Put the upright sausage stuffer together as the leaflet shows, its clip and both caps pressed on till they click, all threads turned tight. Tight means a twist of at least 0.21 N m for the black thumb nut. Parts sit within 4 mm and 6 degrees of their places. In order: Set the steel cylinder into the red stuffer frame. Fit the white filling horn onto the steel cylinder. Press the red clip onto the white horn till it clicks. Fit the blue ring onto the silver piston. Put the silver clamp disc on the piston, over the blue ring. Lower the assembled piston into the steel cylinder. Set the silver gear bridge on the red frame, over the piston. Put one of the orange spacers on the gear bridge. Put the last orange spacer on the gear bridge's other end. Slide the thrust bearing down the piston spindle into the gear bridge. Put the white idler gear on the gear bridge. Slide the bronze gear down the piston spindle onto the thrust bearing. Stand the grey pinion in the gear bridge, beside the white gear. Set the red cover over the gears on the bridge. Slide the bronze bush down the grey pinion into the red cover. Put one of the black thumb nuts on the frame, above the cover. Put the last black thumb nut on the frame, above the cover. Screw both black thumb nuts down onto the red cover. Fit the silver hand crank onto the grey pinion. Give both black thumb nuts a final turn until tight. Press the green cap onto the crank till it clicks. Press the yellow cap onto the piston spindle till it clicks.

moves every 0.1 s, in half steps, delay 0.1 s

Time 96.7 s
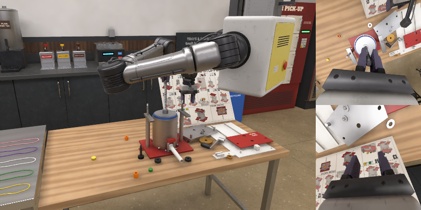C519 R544612588500600500402500479048e598523634 L510567542508591540598499482013e462544457

hold
hold
L499506498
L499520498
L501542497
L501558497
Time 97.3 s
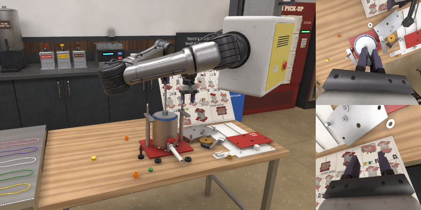C519 R544612588500600500402500479048e598523634 L510571542508591540598499482013e462547456

L499570498
L499572498
L501574497
L501572497
L501564497
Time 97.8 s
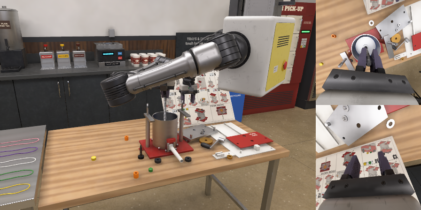C519 R544612588500600500402500479048e598523634 L510591541508591541598500482013e466558452

L499550498
L499536498
L499522498
L500510500
L500504500
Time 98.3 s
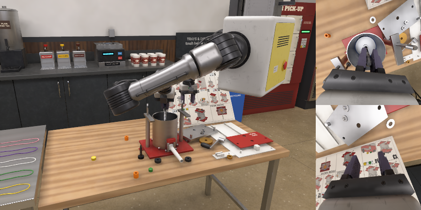C519 R544612588500600500402500479048e598523634 L510602541508591540598499482013e468562451

hold
hold
L500494500
hold
hold
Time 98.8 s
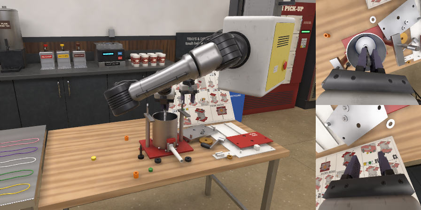C519 R544612588500600500402500479048e598523634 L510603542508591540598499482013e468562451

hold
R498500501 L498500501500500500522
hold
hold
hold
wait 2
